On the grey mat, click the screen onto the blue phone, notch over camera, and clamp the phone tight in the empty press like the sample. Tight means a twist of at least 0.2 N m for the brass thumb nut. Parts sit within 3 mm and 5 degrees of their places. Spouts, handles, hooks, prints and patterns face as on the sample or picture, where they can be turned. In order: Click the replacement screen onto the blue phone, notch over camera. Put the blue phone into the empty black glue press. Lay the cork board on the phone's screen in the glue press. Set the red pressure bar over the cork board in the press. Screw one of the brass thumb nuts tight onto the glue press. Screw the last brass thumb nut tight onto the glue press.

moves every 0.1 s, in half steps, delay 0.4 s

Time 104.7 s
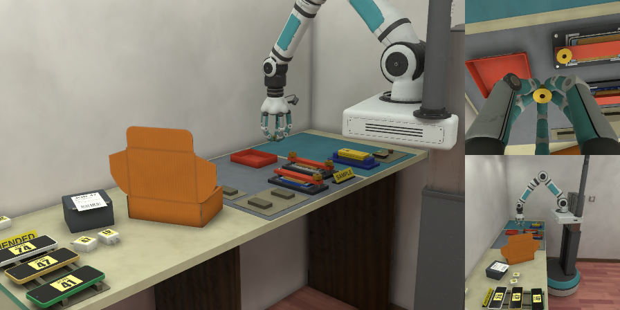C518 R536630701500600500487500401023t500481646i518494646m512516646r488516646l481493646e581486656

R503500432500440500500
R503506458500464500500
R501510482498484500500
R502510496498494500500
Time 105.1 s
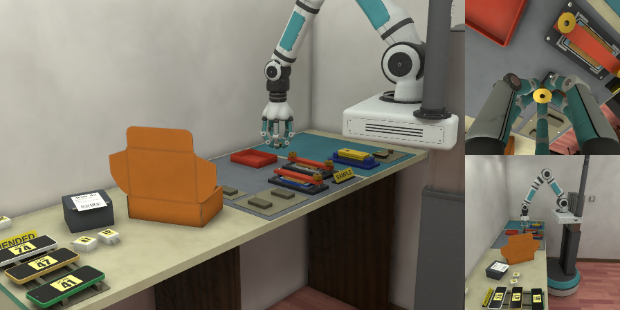C518 R536630678500600500553500415023t500481646i518494646m512516646r488516646l481493646e581481645

R502506500
R504502500
R504500500
hold
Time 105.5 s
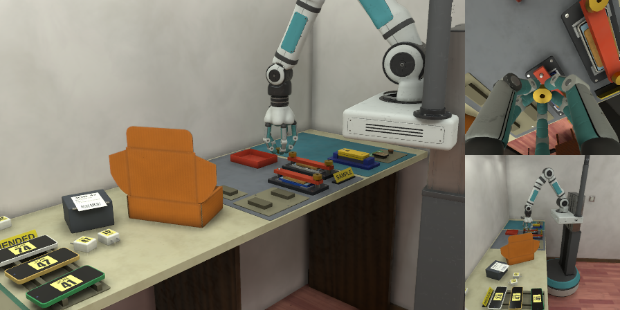C518 R536632670500600500572500430023t500480646i518494646m512516646r488516646l481493646e580481643

R502498500
hold
hold
hold
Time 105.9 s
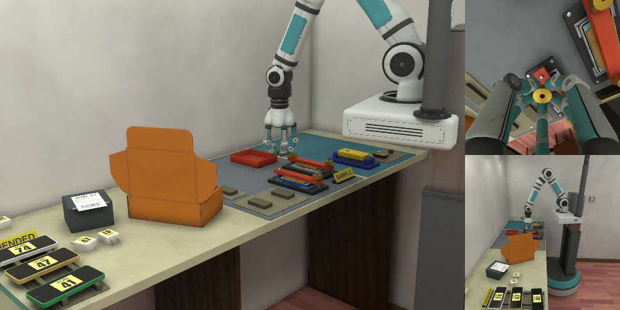C518 R536632670500600500572500430023t500480646i518494646m512516646r488516646l481493646e580481644

R504500502
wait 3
R502502500
R500508500
R500522500
R500534500
R500538500
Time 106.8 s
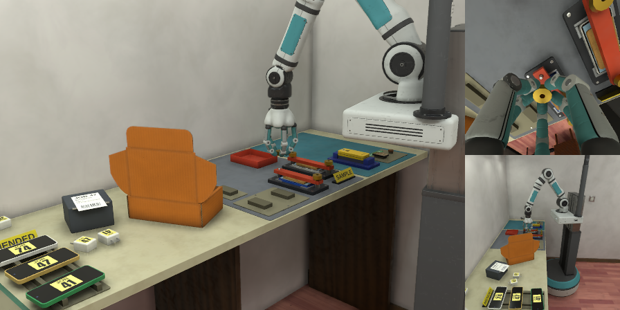C518 R536633671500600500572500430023t500480646i518494646m512516646r488516646l481493646e579482644

R500534500500500502500
R502522500i484508490m491484490r509486491l518506489
R504512500
R504506500
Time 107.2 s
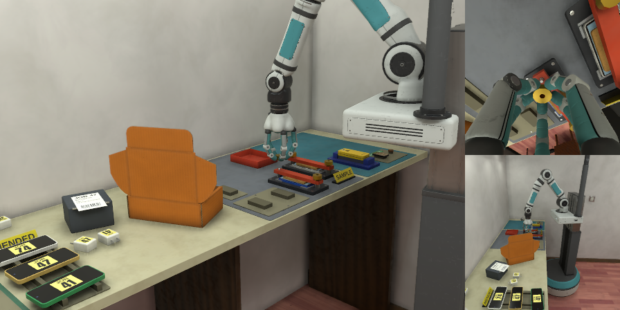C518 R536639670500600500572500430023t500480646i518494646m512516646r488516646l481493646e574486647

R502504500500504500500
R502502500500524500500
R504498500500548500500
R504500500500574500500i484507491l518504490
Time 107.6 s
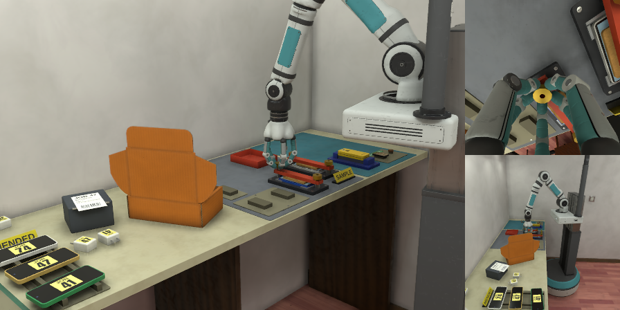C518 R536644670500600500572500430023t500481646i519494646m512516646r488515646l481494646e572488648

R502500500500592500500
R502498500500600500500
R502500500500604500500
R502500500500604500500
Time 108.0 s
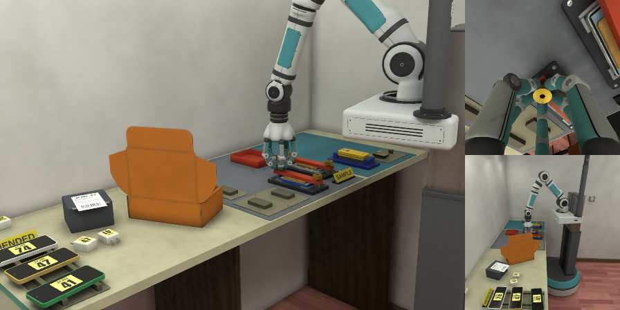C518 R536644670500600500551500414023t500481646i518494646m512516646r488516646l481494646e572489649

R502500500500604500500
R502500500500604500500
R502500500500604502500
R502500500500604502500
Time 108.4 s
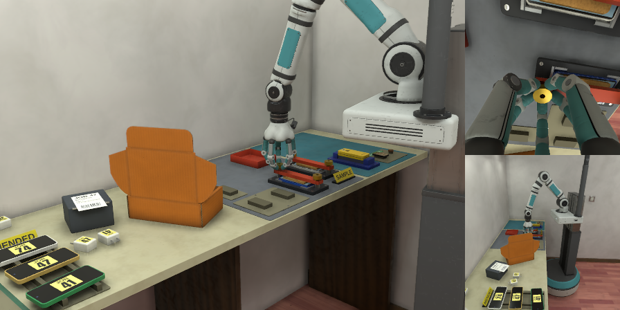C518 R536644670500600500478500402023t500481646i518494646m512516646r488516646l481493646e571489649

R502500500500604500500
R502500500500604500500
R502500500500604500500
R502500500500604500500
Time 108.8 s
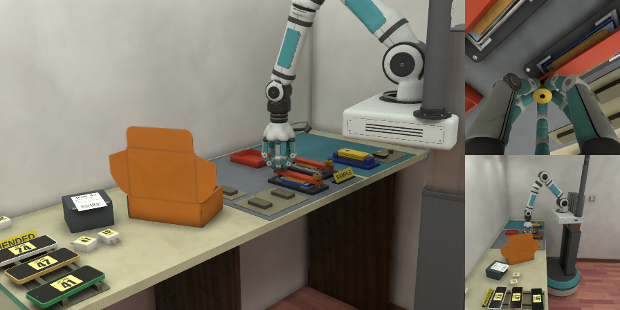C518 R536644670499600500415500447023t500481646i518494646m512516646r488516646l481493646e572489649

R502500500500602500500
R502500500500602502500
R502500500500604502500
R502500500500604500500
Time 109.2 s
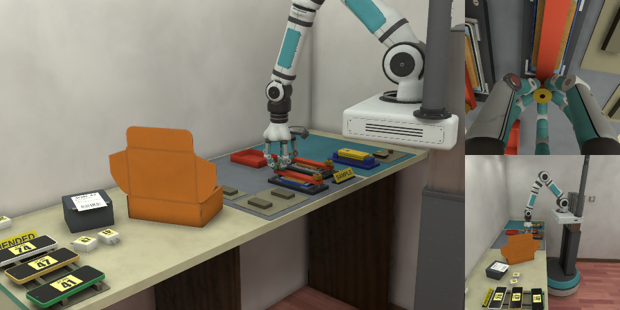C518 R536644670500600500403500523023t500481646i518494646m512516646r488516646l481493646e571489648

R502500500500604500500
R502500500500604500500
R502500502500604500500
R502500502500604502500
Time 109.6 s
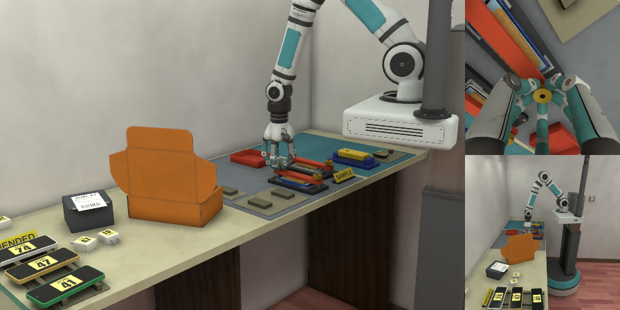C518 R536644670500600500447500585023t500481646i518494646m512516646r488516646l481493646e571489648

R502500502500604502500
R502500502500604500500
R502500502500604500500
R502500500500604500500
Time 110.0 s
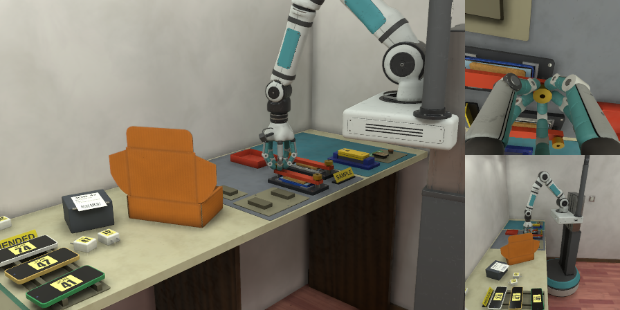C518 R536644670500600500523500597023t500481646i518494646m512516646r488516646l481493646e571489649

R502500500500604500500
R502500502500602500500i483507490m489485490r510487491
R502500500500602500500
R502500500500584500500
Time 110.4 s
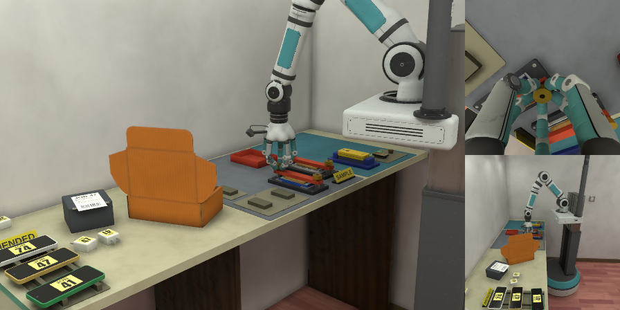C518 R536644670500600500585500552023t500481646i518494646m512516646r488516646l481493646e571489649

R504500500502544500500
hold
hold
hold
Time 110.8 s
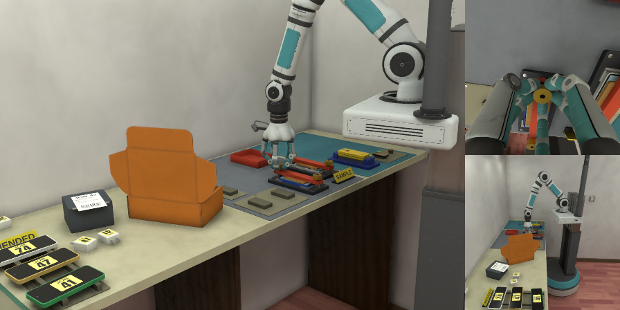C518 R536644670500600500598500479023t500481646i518494646m512516646r489516646l481493646e571489649

Rt500507497i491504495m494491495r505492496l510503495
R502500502498500500500t500501500i499500500m499499500r501499500l501500500
R502500502498502500500t500499500i501500500m500501500r500501500l499500500
R502500500500494502500
R504500500500458502500t500499499m500500499r500500499
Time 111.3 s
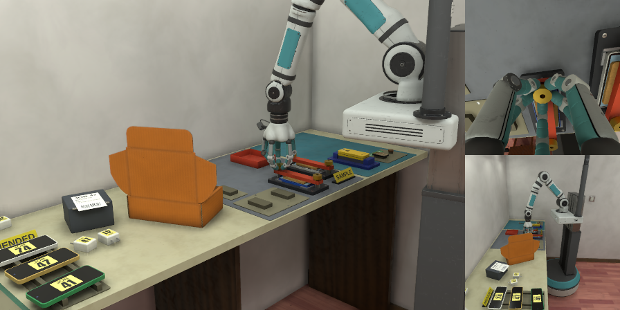C518 R536644670500600501595500468024t500481646i518494646m512516646r488516646l481493646e571489648

R504500500500418500500i501500500m501500500r499500500l499499500
R502500500500400500500t500496500i504498500m503503500r498503500l497499500
R502498500500396500500
R502496500500398500500
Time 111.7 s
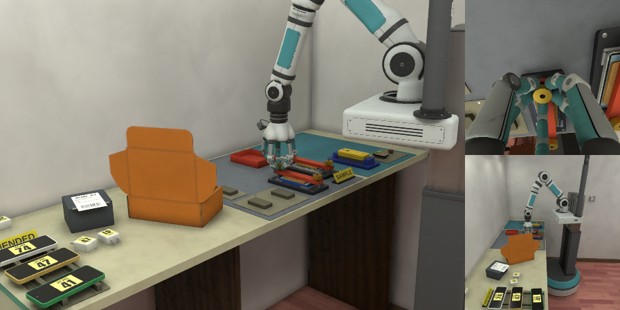C518 R536644670500600500596500473027t500479646i520493647m512518647r487517647l479493646e572489649

R502496500500398502500
R502498500500398502500i501500500l499500500
R504498500500398500500
R504498500500396500500l499500500
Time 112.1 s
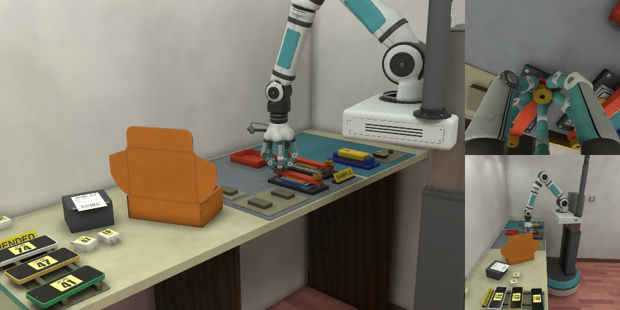C518 R536645670500600500589500545034t500475646i523492647m515520647r486520646l477492646e571489649

R502498500500398500500
R502500500500398500500t500499500
R502500500500398500500
R502498500500398500500
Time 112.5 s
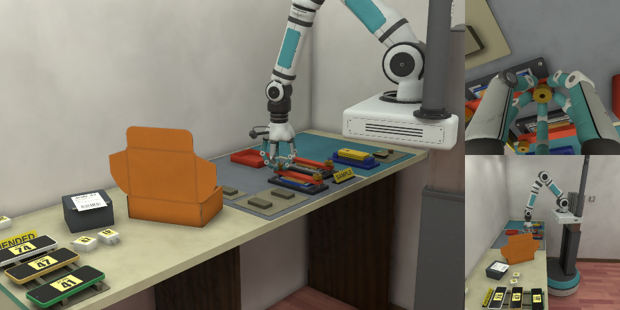C518 R536644670500600500532500595035t500475646i524492647m515521647r485520647l476492646e572489649

R502498500500398500500
R502498500500398500500
R502498500500396500500
R502498500500396500500
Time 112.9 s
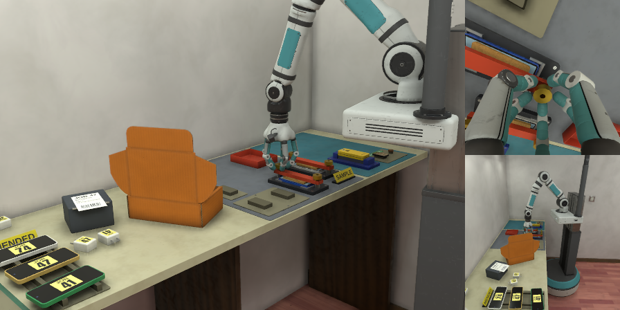C518 R536644670500600500456500590036t500474646i524492647m515521647r485520647l476492646e571489648

R504498500500398500500
R504500500500398500500
R502500500500398500500
R502498500500398500500
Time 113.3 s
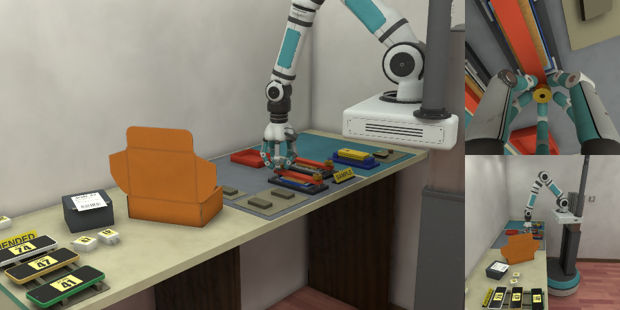C518 R536644670500600500405500533036t500474646i524492647m515521647r485520647l476492646e571489648

R502498500500398500500
R502498500500398500500
R502498500500398500500
R502498500500398500500
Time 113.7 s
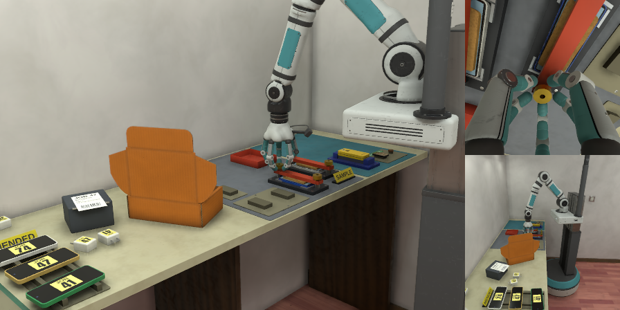C518 R536644670500600500410500457036t500474646i524492647m515521647r485520647l476492646e571489648

R504498500500396500500
R504498500500396500500
R502498500500398500500t500502500i497501500m498497500r502498500l503501500
R502500500500398500500t500506500i495502500m497495500r503496500l504502500
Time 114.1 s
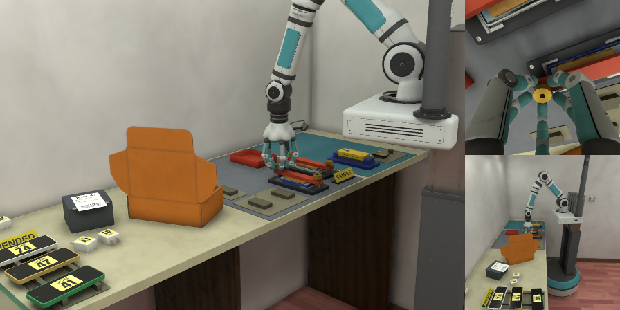C518 R536644670500600500466500406036t500474646i524492647m515521647r485520647l476492646e571489648

R502500500500408502500t500509500i495502500m497495500l504502500
R502498500500446502500t500504501i495502500m496495500r503496500l505502500
R504498500500482500500t500499500i499500500m498498500r503496500l505501500
Rt500502499i497500499m498497498r501498499l502500499
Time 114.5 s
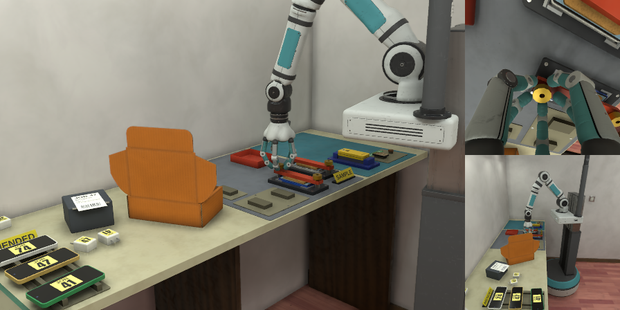C518 R536644670500600500542500409033t500475646i523492647m514520647r486519647l477492647e571489648

Rt500511495i488503494m493489493r507491494l511504494
R502498502500510500500t500516492i480506489m489484489r512485489l518507489
R502498500500548500500i481506489
R502498500500586500500
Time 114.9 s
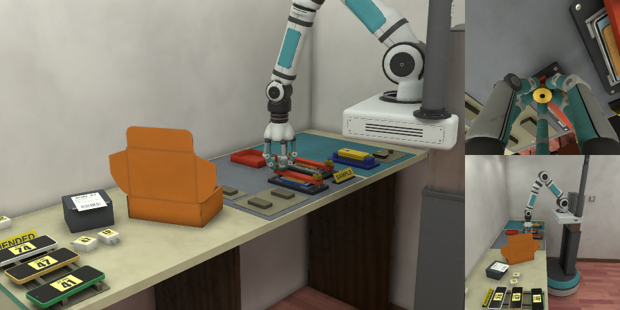C518 R536644670500600500570500429026t500478647i521494648m512517648r488516648l480493648e572489648

R502498500500602500500i481506489m488483489r510484489l518505490
R502498500500606500500t500517491i477507486m486481486r512481486l521506487
R502496500500606502500t500519489i475507484m485479484r513479484l523507485
R502496500500606502500
